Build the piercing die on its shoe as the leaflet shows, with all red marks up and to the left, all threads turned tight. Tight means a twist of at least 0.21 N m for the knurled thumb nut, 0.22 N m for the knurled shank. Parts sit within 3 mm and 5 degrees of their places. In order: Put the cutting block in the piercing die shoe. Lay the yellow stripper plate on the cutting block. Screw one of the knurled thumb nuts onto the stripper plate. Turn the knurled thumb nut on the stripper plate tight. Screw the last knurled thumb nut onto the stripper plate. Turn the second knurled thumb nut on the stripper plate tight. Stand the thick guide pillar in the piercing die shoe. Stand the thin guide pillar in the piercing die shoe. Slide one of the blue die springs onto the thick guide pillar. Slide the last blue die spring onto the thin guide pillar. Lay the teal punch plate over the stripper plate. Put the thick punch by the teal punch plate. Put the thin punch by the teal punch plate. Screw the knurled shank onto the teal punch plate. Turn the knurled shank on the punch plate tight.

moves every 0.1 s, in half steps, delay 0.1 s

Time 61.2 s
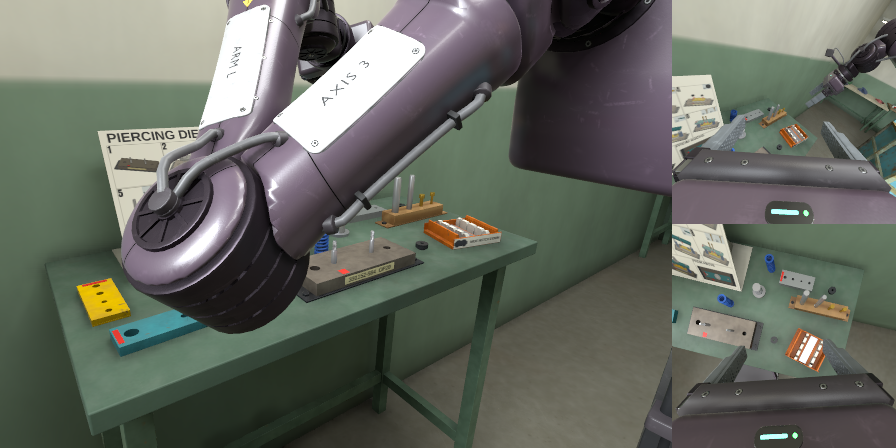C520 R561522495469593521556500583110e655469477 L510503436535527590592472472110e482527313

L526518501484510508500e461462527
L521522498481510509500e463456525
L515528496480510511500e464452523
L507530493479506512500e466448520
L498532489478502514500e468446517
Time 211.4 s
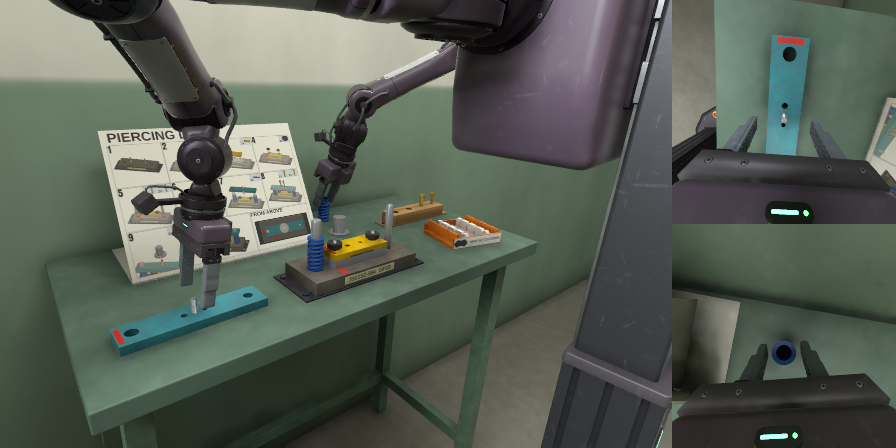C520 R492586531470593523560500580047e578484509 L447588401489599491436500577076e454480344

R503498500500500500460
R503498500500500500460
hold
hold
R503498500500500500468
hold
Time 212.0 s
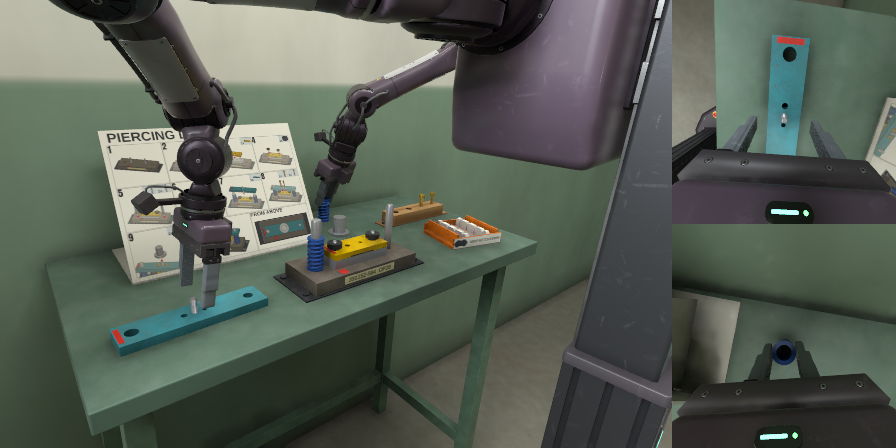C520 R492586531470593523560500580032e578484509 L447588401489599491436500577076e454480344

hold
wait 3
R504484498500498500500
R503466495500494500500
R512448484502486501500
R522440466500476500500
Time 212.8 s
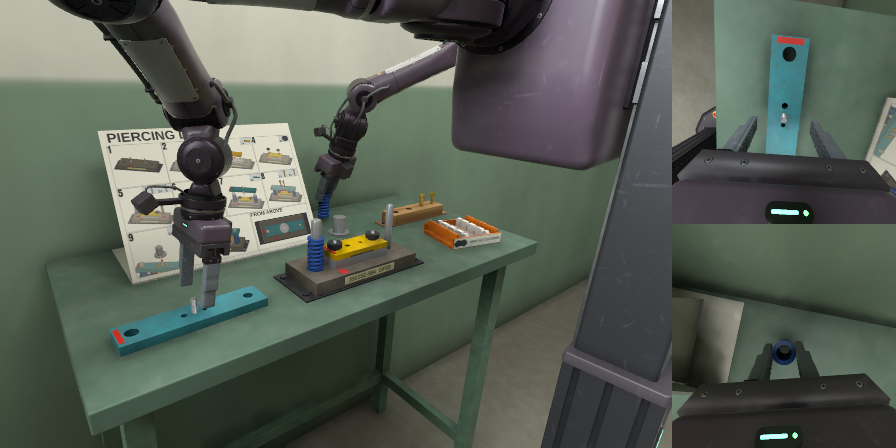C520 R493582530470593522558500582032e579482510 L446588401489599491436500577076e454480344

R533440447500470500500
R541442431499468502500
R544446424499468502500
R544450424498468499500e545468505
R546454422498468499500e540468502
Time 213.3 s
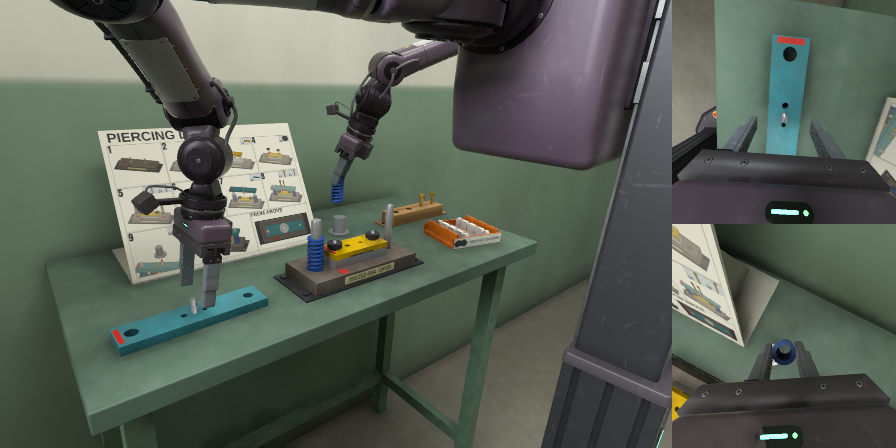C520 R502566513464592512532500595032e594471513 L447588401489599491436500577076e454480344

R547456420500468500500e537472499
R549458417500468500500
R551458418498468499500
R551460418498468499500
R549462417500468500500
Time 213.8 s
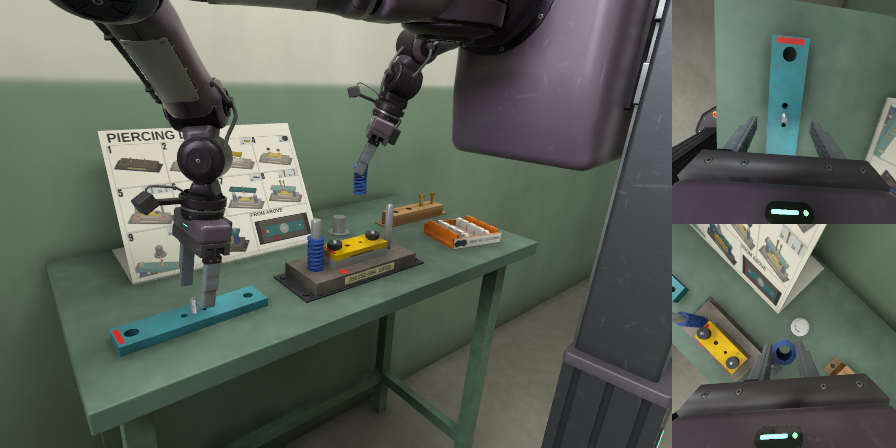C520 R515554491462593501502500600032e606464514 L447588401489599491436500577076e454480344

R549468417500468500500e523482495
R549476417498468499500
R544490428498468499500
R534502445500470500500
R520512468500476500500
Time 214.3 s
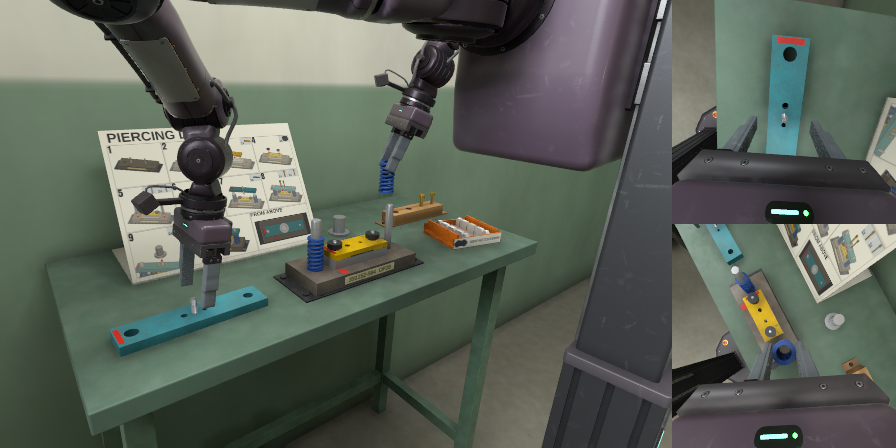C520 R527549470464593490471500596032e613460513 L447588401489599491436500577076e454480344

R510518485498484499500
R505512496498492499500
hold
hold
hold
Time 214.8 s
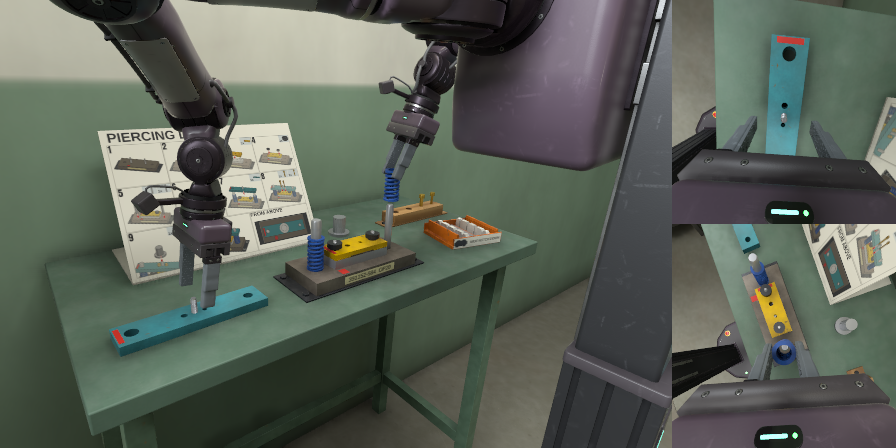C520 R529552467466593485462500592032e613462513 L447588401489599491436500577076e454480344

hold
R501504498
R501510498
R503512500
R503510500
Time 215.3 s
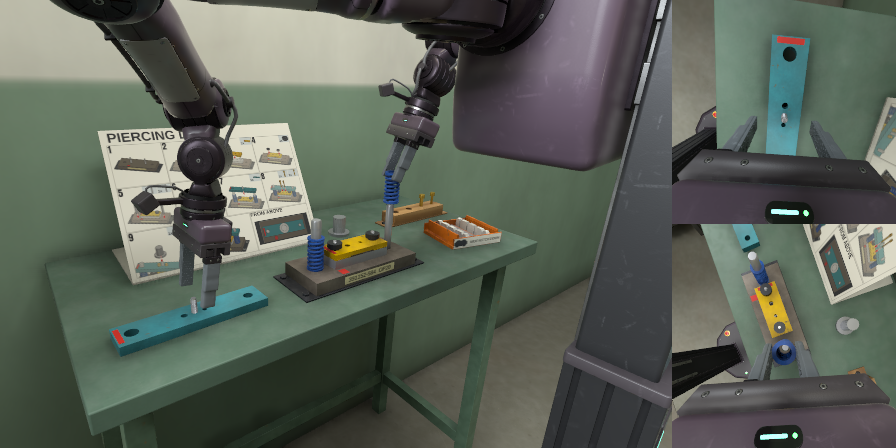C520 R529553467466593485462500592032e613462513 L447588401489599491436500577076e454480344

R503510500
R503510500
hold
R503500500502500501500
hold
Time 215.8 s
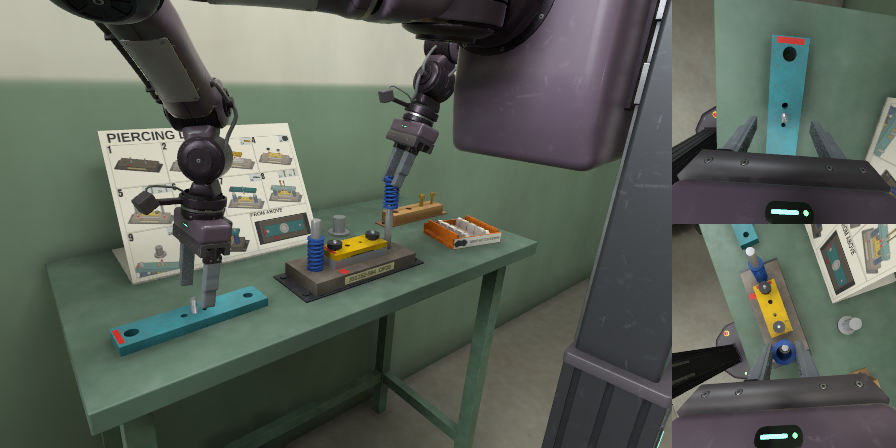C520 R529556467466593486462500592032e612464514 L447588401489599491436500577076e454480344

hold
R503514500
R503530500
R503536500e488514504
R501538498e483514503
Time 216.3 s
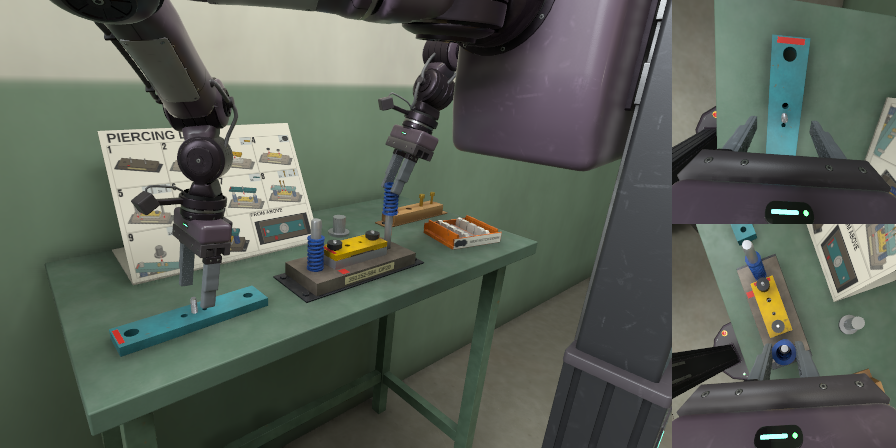C520 R529560467466593486462500592032e611466514 L447588401489599491436500577076e454480344

R503540500
R503540500 L501500498500500500494
R503540500 L501512498
R503540500 L501524496
R504536498 L499532494
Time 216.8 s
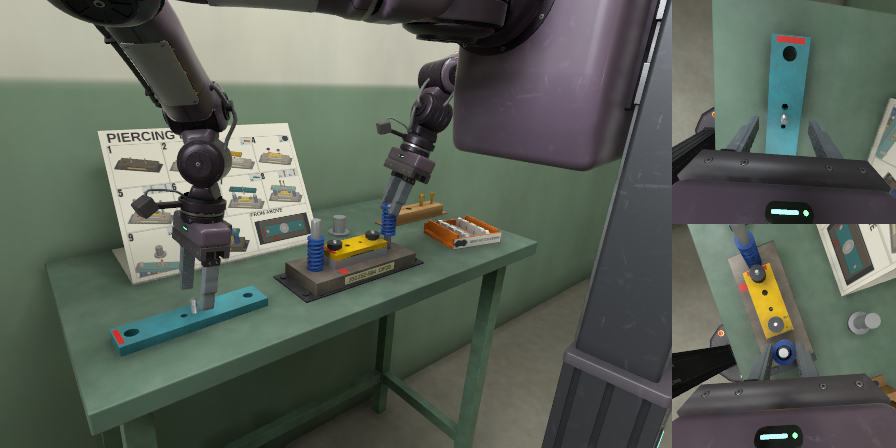C520 R529573467466593486462500592032e607473515 L446591400489599491436500577070e454481345

R503530500 L498534496
R503524500 L498530496
R503516500 L500522497
L501512498
R503500500
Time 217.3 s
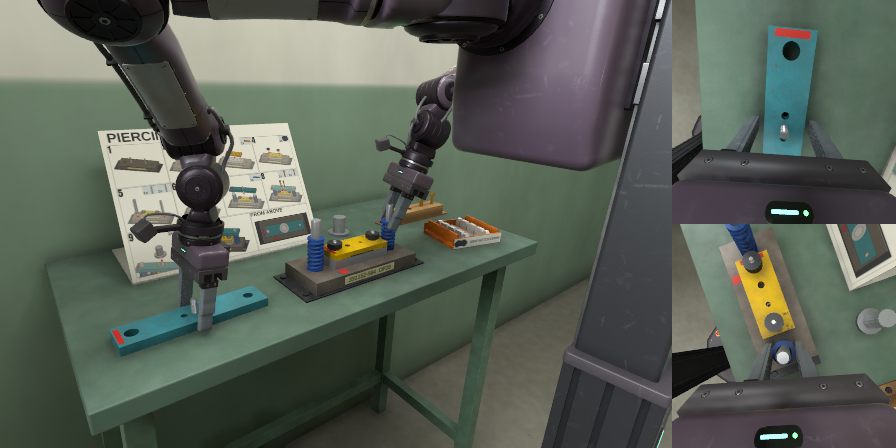C520 R529579467465593486462500592032e606476515 L445598400489599491436500577070e453483347

hold
L501498498500500500460
L501498498500500500460
L503498500500500500460
hold
L502498501500500500460
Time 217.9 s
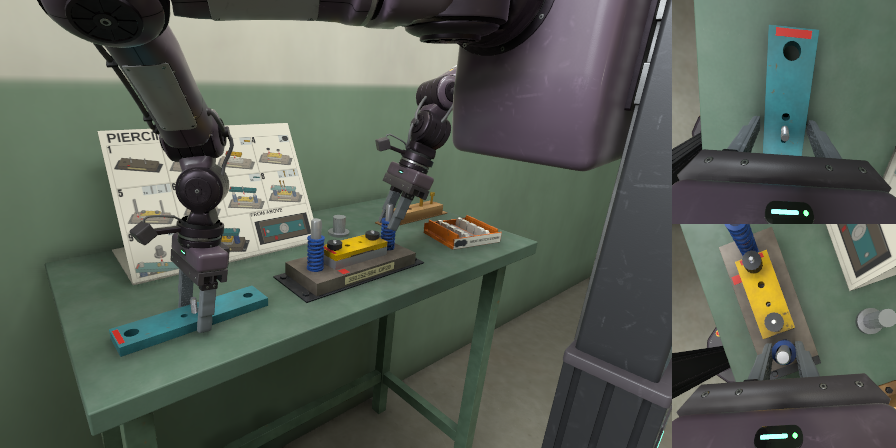C520 R529579467465593486462500592032e606476515 L445598399489599491436500577060e453484347

L503498500500500500490
L503498500500500500490
L503498500500500500490
hold
hold
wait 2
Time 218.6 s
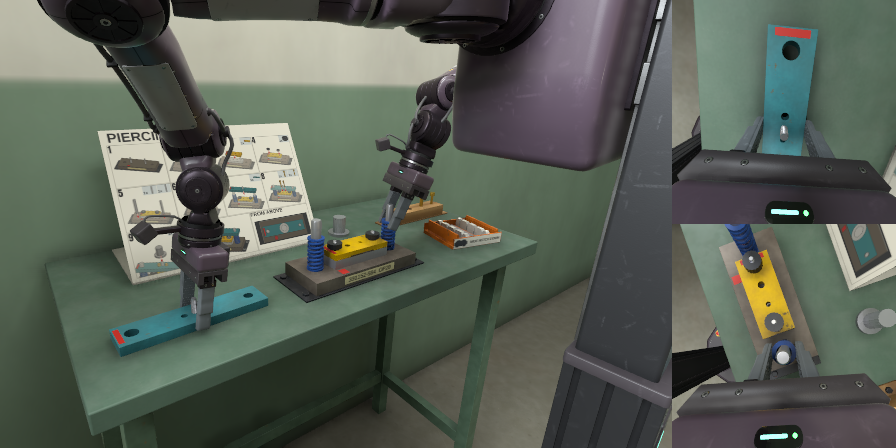C520 R529579467465593486462500592032e606476515 L445598400489599491436500577056e453484347

R503500500500500500515
hold
hold
hold
hold
hold
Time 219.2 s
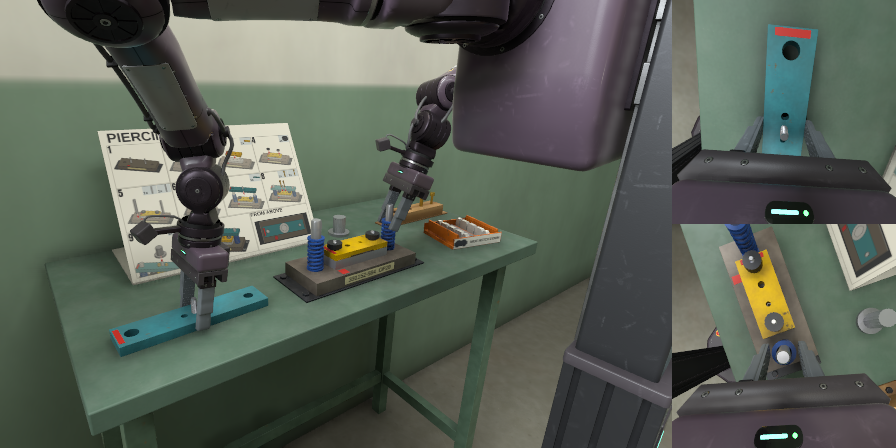C520 R529579467465593486462500592046e606476515 L445598400489599491436500577056e453484347

R504490501 L503488500
R512474504 L503470500
R518456506 L505446513
R525446506 L512424538
R527444510500504500500 L522406559
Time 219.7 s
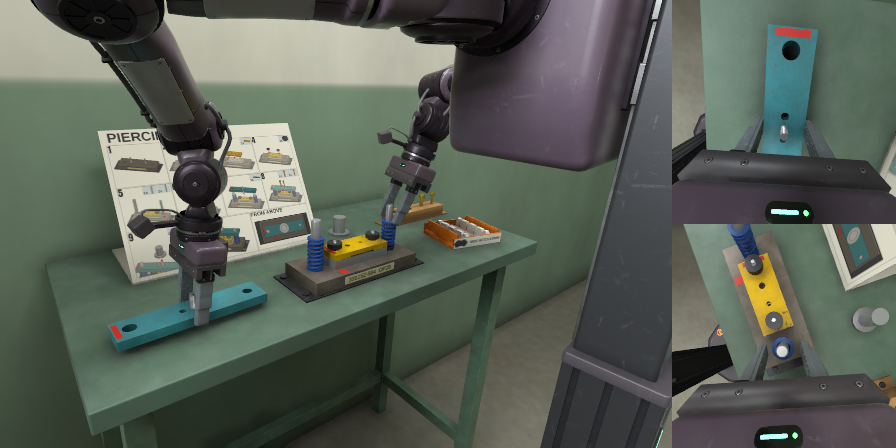C520 R530574468466593486462500592047e610474515 L445594400490599490436501577056e454482346

R527446514500514497500 L526408575502502501500
R526456529502524494490 L528420581e493472566
R525472547503532492500 L535430581e496464575
R526484563501536491500 L544436580e501458584
R531488571501536491500 L557442575500502500500e507456586
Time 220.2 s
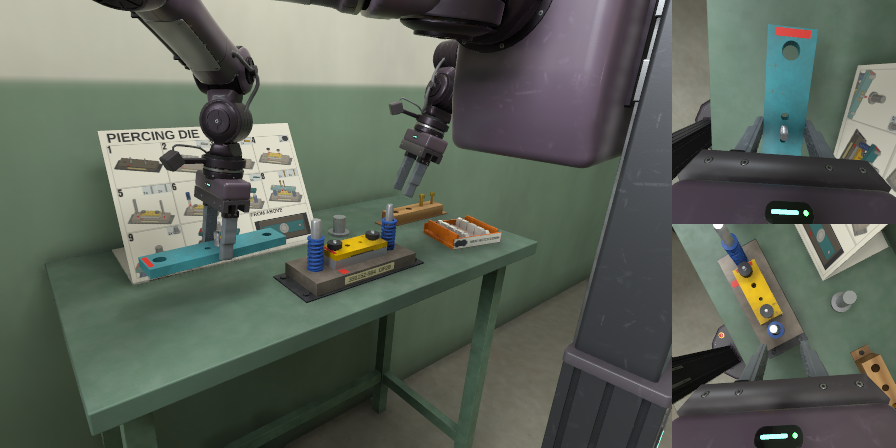C520 R537561475467594493478500598046e621468513 L452575419490599491436500577056e452475359

R533492575501536491500 L568450573e517446593
R533498575500536490500 L577460567e524450593
R530500575500536490500 L581466565500504503500e526470587
R530502572501536491500 L583470563e535470589
R528504571500536493500 L584472557501502498500e540470582
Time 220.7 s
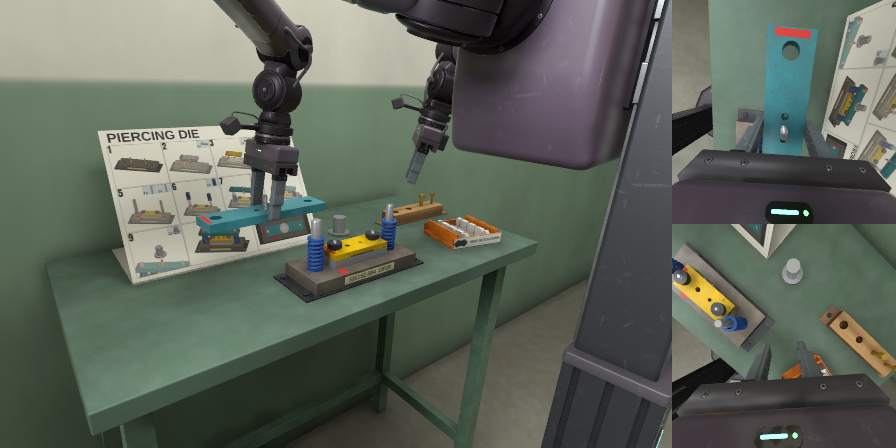C520 R545560498476597503516501599037e631468511 L473564441489599491437500578056e459462388

R528506571499536492500 L589472548e543472574
R529506570497536490500 L595472536e546476570
R529506570497536490500 L600474522500502500500e545482561
R529506570499536492500 L598480511e542492555
R527508568497536493500 L591486503e547480548
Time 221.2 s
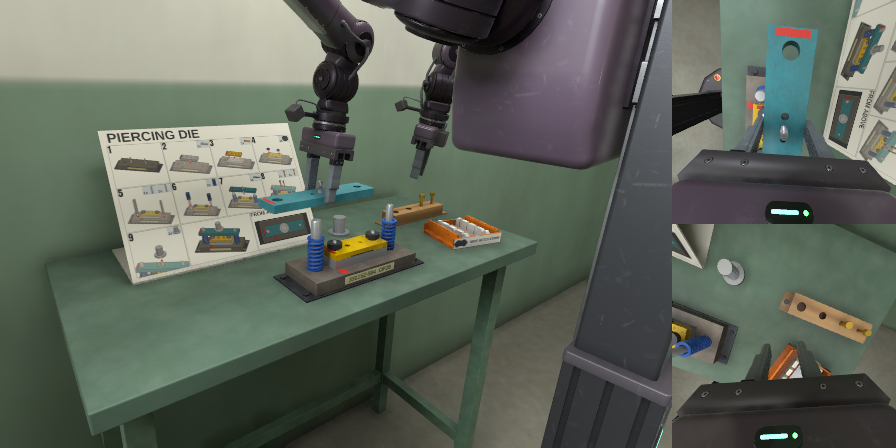C520 R552562516485599507546500589037e633468510 L495560452489599491437500578056e468457403

R526512567496536492500 L569496500e541484539
R525514565496536492500 L537510497500502500500e523504526
R524518563495536494500 L512514496e510510514
R524520563495536494500 Le504504505
R522522555495536494500
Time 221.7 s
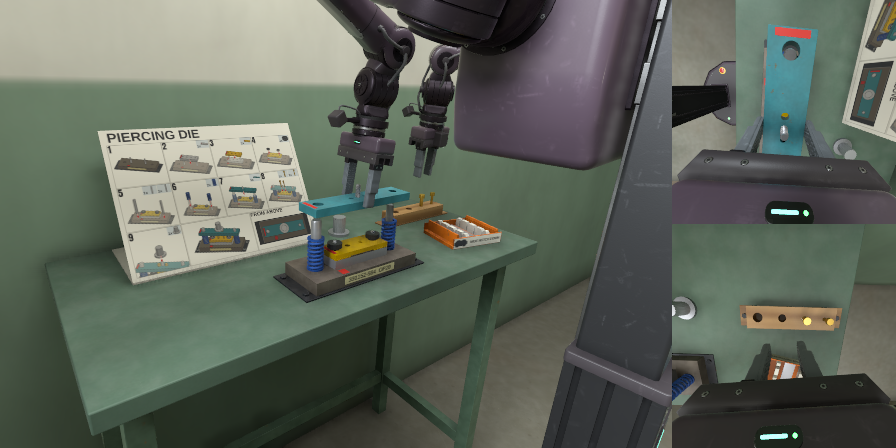C520 R560566536494600506574500567037e629469511 L511563453489599491438501579056e476456412

R520528541493534495500
R514528522495530497500
R507524507497526498500 L502490497
R501514498498518499500
R501504498
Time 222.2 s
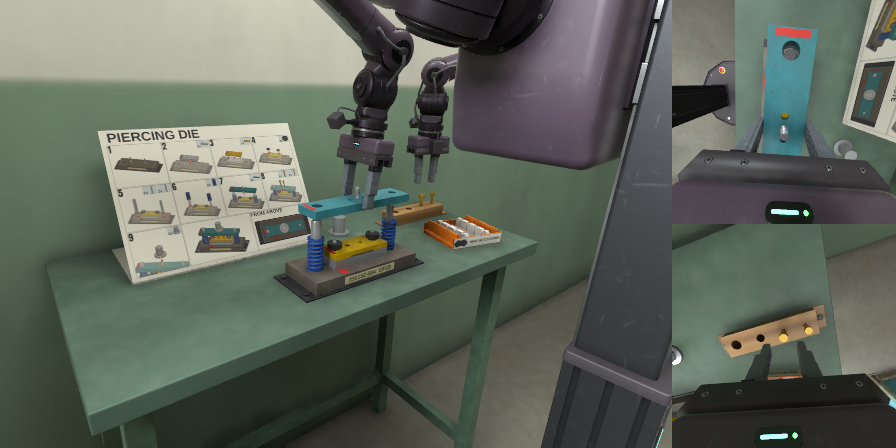C520 R564575547500600500592500540037e623473514 L511563453489599491438500579056e476457412

hold
R501498496
hold
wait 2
R500496493 L499490494
hold
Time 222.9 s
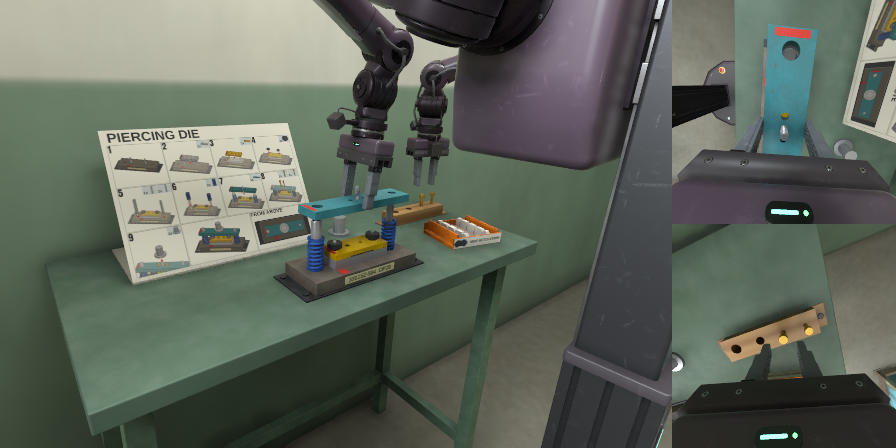C520 R563575547500600500592500539037e623473514 L511563453489599491438501579056e476457412

hold
R501496496
hold
hold
L501492498502500501500
L501498498
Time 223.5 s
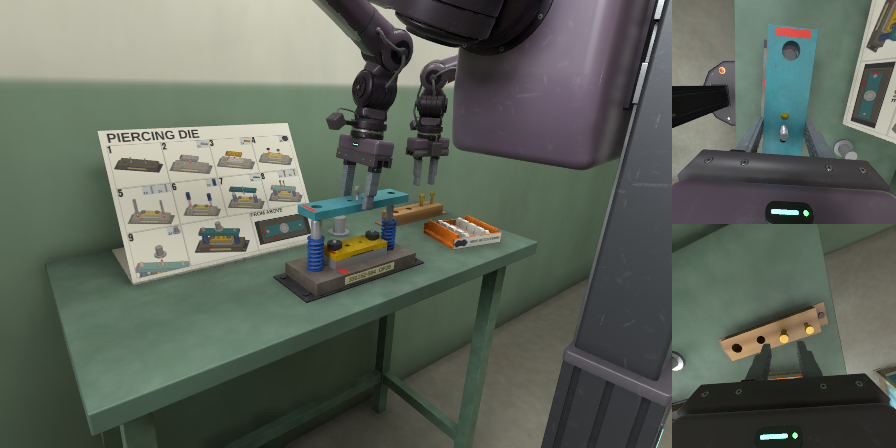C520 R563575546500600500592500539037e623473514 L511564452489599491438500579056e475457412

L501502496502500501500
L501502496
L502500497
L502500497
L502496497
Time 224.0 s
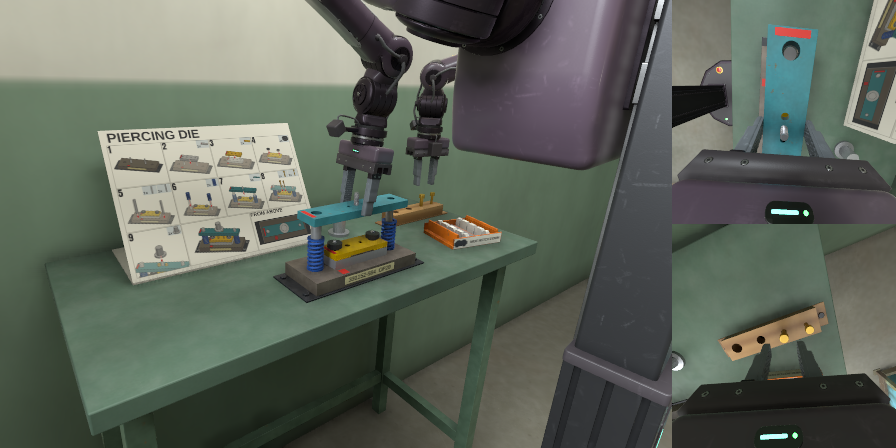C520 R563575546500600500592500539037e623473514 L511567452488599492438499579056e475458413

hold
hold
R501510496500500500494 L500500497
R502524494 L500512497
R503530495 L501518496
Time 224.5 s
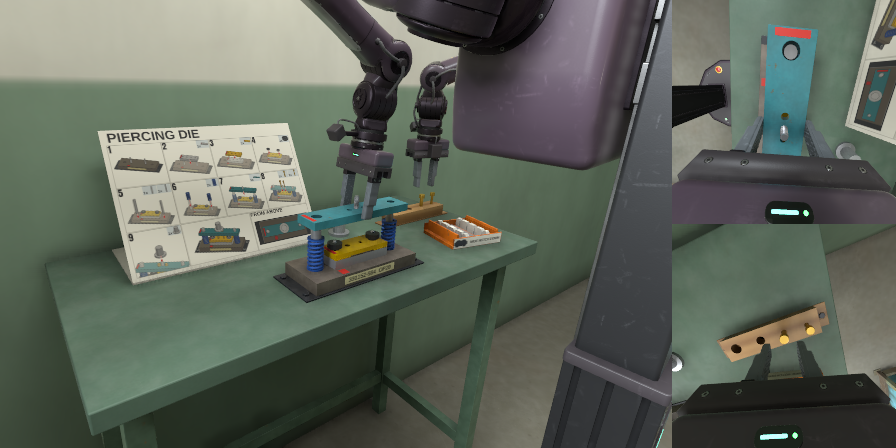C520 R563577546500600500592500539036e622473514 L511569452488599492438499579056e475460413

R501530498 L501514498e506512509
R501526496 L502510497e506510509
R501520496 L502504497e504506505
R501510496 L501498496e503500502
Le503500502
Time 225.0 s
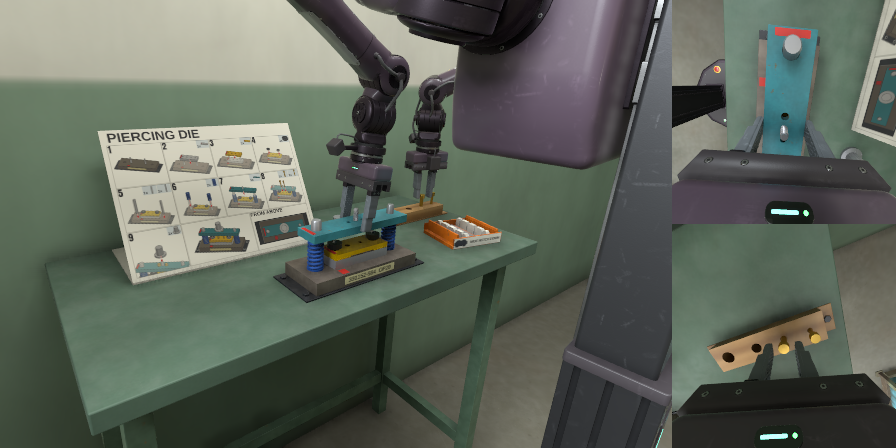C520 R564585546500600500592500539031e620476514 L511575452488599491438500579056e476463415

hold
R501496498500500500470
hold
hold
hold
hold
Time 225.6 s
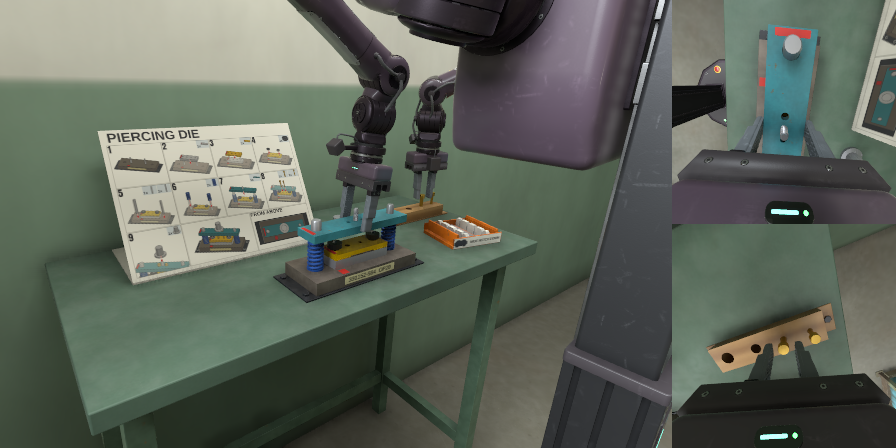C520 R564585546500600500592500539031e620477514 L511575452488599491438500579056e476463415

hold
hold
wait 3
L500502497502500501513
hold
hold
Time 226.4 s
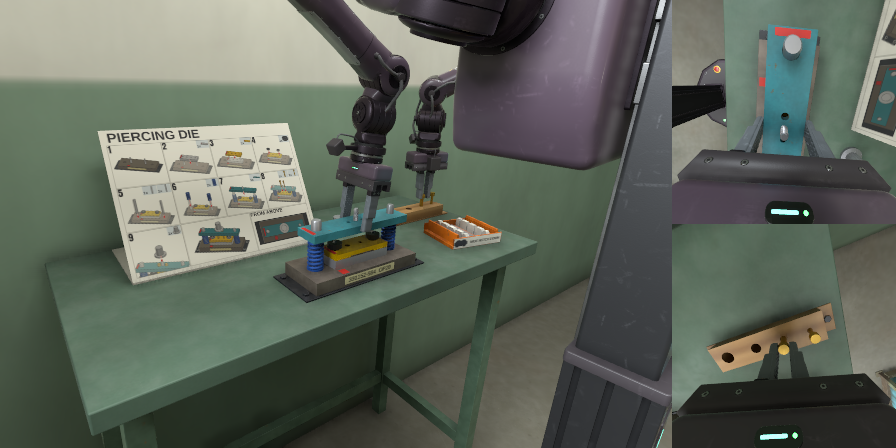C520 R564584546500600500592500539015e620477514 L511575452488599492438499579056e476463415

R500498497
hold
hold
hold
hold
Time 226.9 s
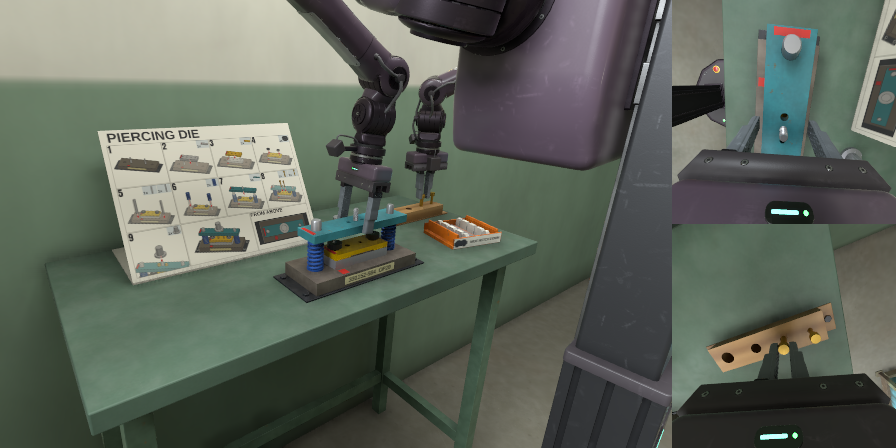C520 R564585546500600500592500539015e620477514 L510575453488599492438499579069e476464415

R500488497 L502488497
R500470497 L504470498
R500454497500502500500 L503456500500506500491
R502444497500504500500 L502448497499518502500e507460493
R492444480500510500500 L486450485498526503500
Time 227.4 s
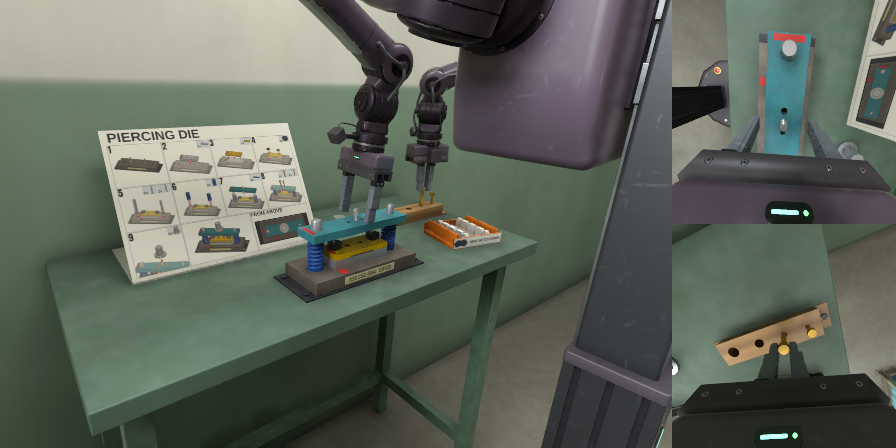C520 R563578546500600500593500538015e622475514 L511568453488599492441499581068e476460414

R475446453500518500500 L460460469498532503500
R460450428500522500500 L440470460498534503500
R451456414501522498500e479484502 L432474454497536505500
R447462409500522497500e468482504 L431478451498536506500
R448466407498524499500e465486505 L430480453498536506500
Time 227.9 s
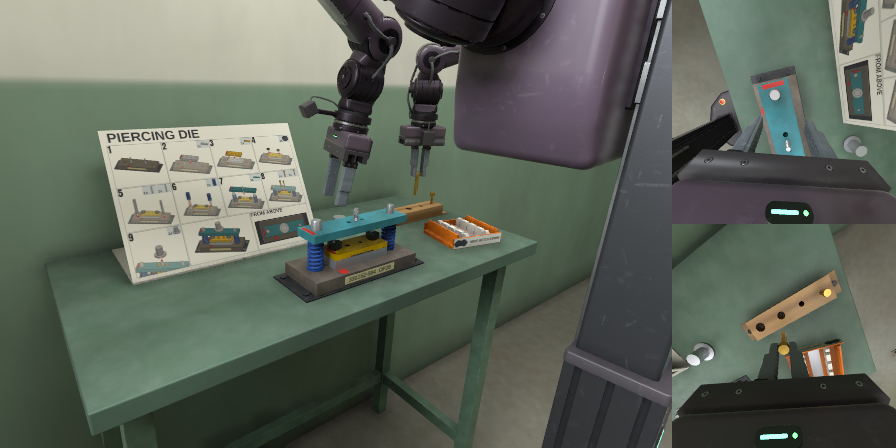C520 R554565530500600501598500521015e622470513 L498559444481598495470499595060e471450403

R448470407499524502500e456486503 L432484454498536506500
R447474406499522502500e443476501 L434488455499536504500
R448476404498522499500e432470499 L432490454499536504500
R446476403500524500500e426466494 L429490452501536506500e464516409
R445478405500524500500e425472491 L430492453501536506500e458540397
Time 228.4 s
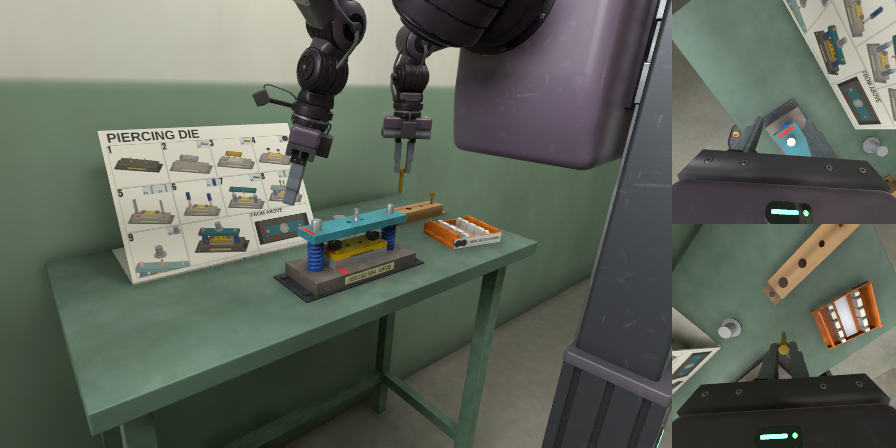C520 R539557504500600500600500499015e610464514 L479555432476597502505499600060e464444383

R445478405500524500500e423480487 L431494451501536506500e463552390
R448478404500522500500e417472478 L430494453501536508500e477550388
R449480405500522500500e416474473 L432496454503536507500e491554385
R448478407499524502500e418486471 L436500455501536506500e500564382
R448478407497524500500e419482462 L436502455501536506500e512570386
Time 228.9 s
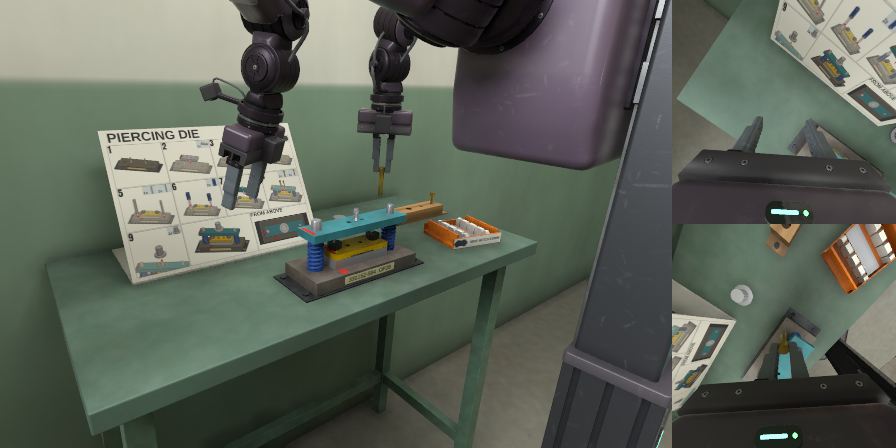C520 R524552478500600501597500477015e588456509 L459554419474596512538499592060e456457350

R448480407498524499500e419476452 L435504456503536507500e522568396
R448480407500522500500e420484450 L437504458503534507500e533564406
R453492415499522502500e428502456 L449504464502530504500e533550433
R464518430499522502500 L464504475502522504500e523530457
R476534454499520502500 L481502489500512503500e512516479
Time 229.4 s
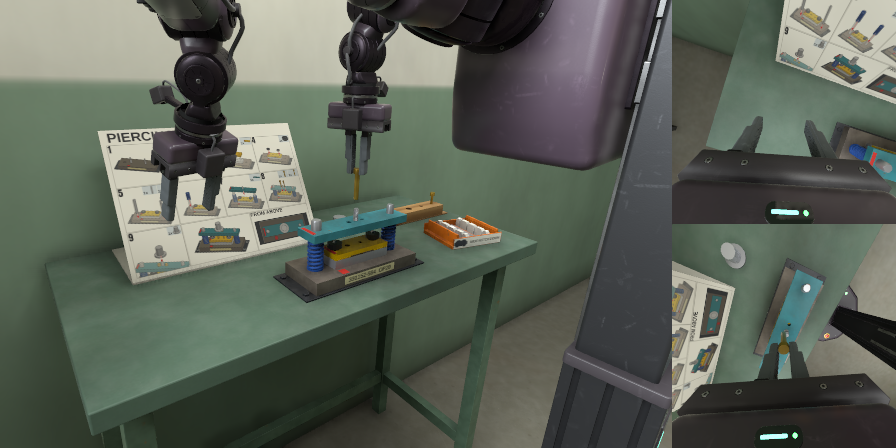C520 R509549453501600500590499456015e566452497 L442556408475594522565499576060e463475322

R491536481499516502500 Le503506495
R501526498500510500500
hold
hold
R504498498 L502498497502500501500
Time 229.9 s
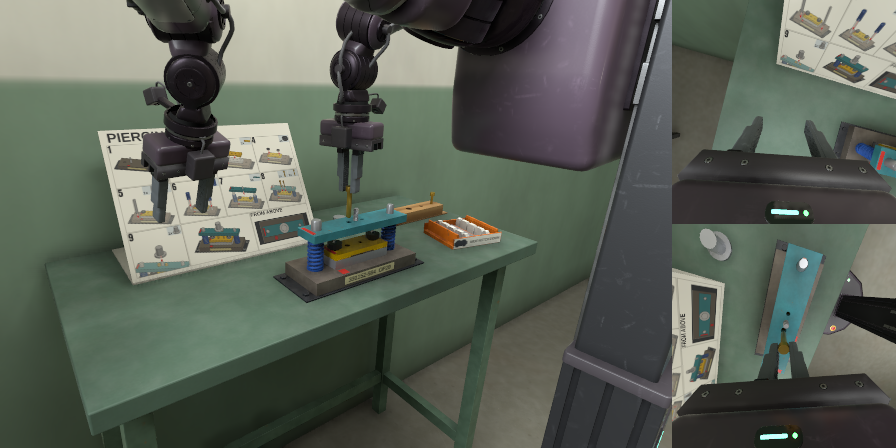C520 R507555449501600500585499447015e559458493 L441556408475594523567500574060e465477320

hold
hold
R503500502
hold
R505500503 L505498503
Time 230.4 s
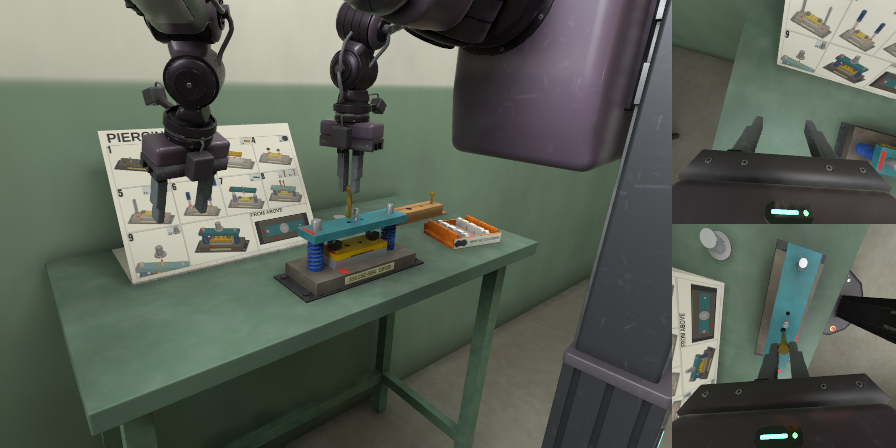C520 R507556449501600500585499447015e559458493 L441556407475594523567500574060e465477319

R504500505 L505496503
R505500503
L504498501
hold
hold
